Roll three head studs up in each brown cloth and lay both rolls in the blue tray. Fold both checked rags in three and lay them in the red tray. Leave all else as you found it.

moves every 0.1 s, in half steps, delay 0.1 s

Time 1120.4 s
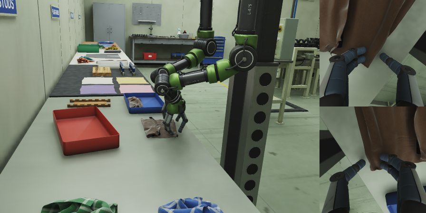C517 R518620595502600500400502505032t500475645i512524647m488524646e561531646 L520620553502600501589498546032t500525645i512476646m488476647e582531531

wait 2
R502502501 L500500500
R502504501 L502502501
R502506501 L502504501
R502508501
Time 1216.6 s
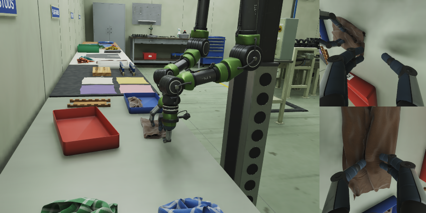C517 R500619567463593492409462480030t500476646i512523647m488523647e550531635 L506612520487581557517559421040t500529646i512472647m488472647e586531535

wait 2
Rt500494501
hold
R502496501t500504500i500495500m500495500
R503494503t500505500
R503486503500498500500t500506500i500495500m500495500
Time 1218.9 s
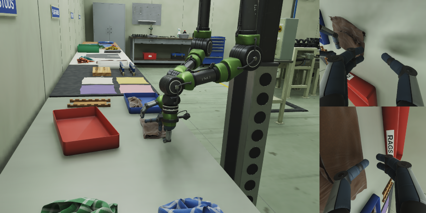C517 R483611567420557482445418487016t500483645i512516647m488516646e556531644 L506612520487581557517559421040t500529646i512472647m488472647e586531535

R496516501
R499512502
hold
R502502501
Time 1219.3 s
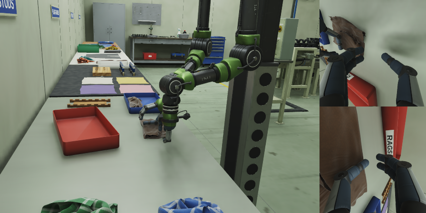C517 R482613566419555482446416488016t500483645i512516647m488516646e555531643 L506612520487581557517559421040t500529646i512472647m488472647e586531535

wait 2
R502500501
R502502501
R502504501
R502506501
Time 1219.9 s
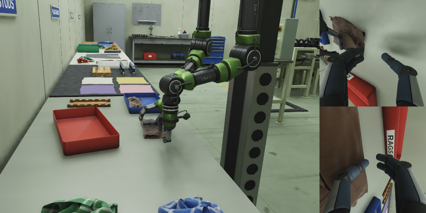C517 R482614566419555482446416488016t500483645i512516647m488516646e555531643 L506612520487581557517559421040t500529646i512472647m488472647e586531535

R502506501
R502506501
R502506501
R501506503
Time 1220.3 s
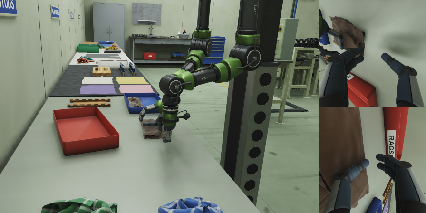C517 R482615566419555482446417488015t500484645i512516647m488516646e555531643 L506612520487581557517559421040t500529646i512472647m488472647e586531535

R499506502
Rt500497501
hold
Rt500496501
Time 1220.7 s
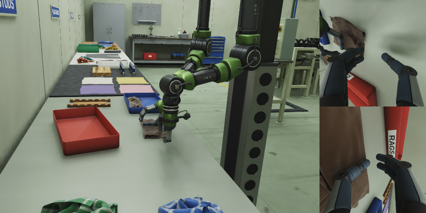C517 R482615566419556482446417488014t500485645i512516647m488516646e555531642 L506612520487581557517559421040t500529646i512472647m488472647e586531535

Rt500495501
Rt500494502
hold
R497504501t500493502
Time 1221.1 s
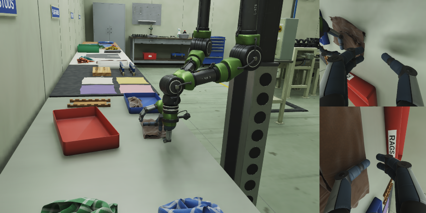C517 R482615566419556482446417488014t500485645i512516647m488516646e555531642 L506612520487581557517559421040t500529646i512472647m488472647e586531535

R494504500
R490504499t500493502
R485502499
R484504499t500493502
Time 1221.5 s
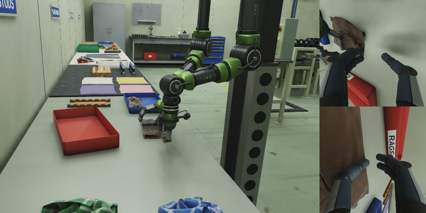C517 R481615566419556481446417488015t500484645i512516647m488516646e555531642 L506612520487581557517559421040t500529646i512472647m488472647e586531535

R484504499
R484504499
R484504499t500494501
R483504501
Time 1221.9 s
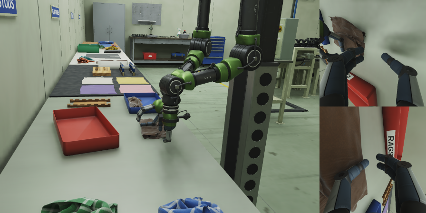C517 R479615565419556482446417488016t500483646i512516647m488516646e554531641 L506612520487581557517559421040t500529646i512472647m488472647e586531535

R485504499
R485504499
R484504499
R483504501
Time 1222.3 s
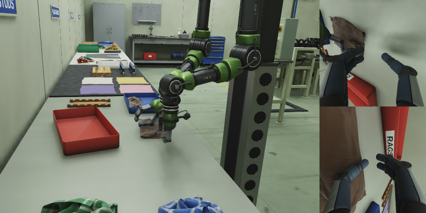C517 R477615565419556481446417488017t500482646i512516647m488516646e553531639 L506612520487581557517559421040t500529646i512472647m488472647e586531535

R483504501
R484502499
R485504499
R489504501t500496501
